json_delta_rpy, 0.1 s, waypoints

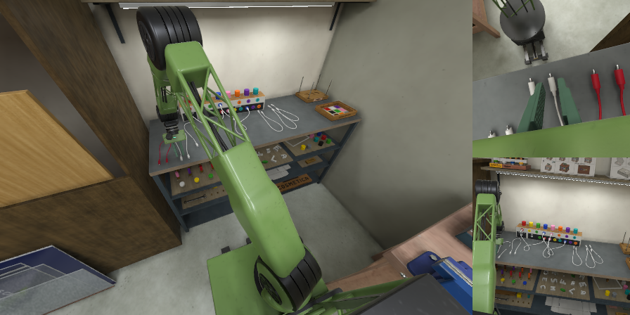R 719 262 24, -47 -2 -88, -5 100 0, 24. Base. Camera 17 168 648, 67 -23 -71, -32 -95 0

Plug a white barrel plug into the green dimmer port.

{"arm": {"position": {"x": 0.1, "y": -0.9, "z": -21.6}, "rotation": {"roll": 0.4, "pitch": -0.1, "yaw": -0.2}, "grip": 0.01}}
